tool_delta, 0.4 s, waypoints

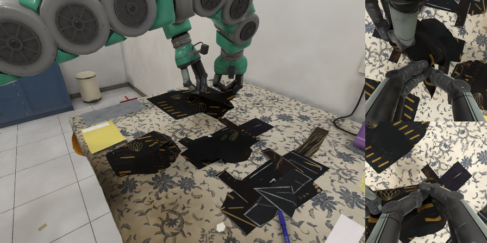R 145 260 626, 9 89 44, 99 -5 -10, 0, tips 0 -4 144, 12 -3 144, -12 5 148. L 49 256 621, 34 92 -20, -64 7 -76, 0, tips 0 6 145, 12 -4 147, -12 -4 147. Camera 1180, -1 52 86, 100 1 0

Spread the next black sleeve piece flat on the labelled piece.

R470522529497506504500t500520488i500488493m500478488 L511501547500502500500t500476485i500521489m500521488
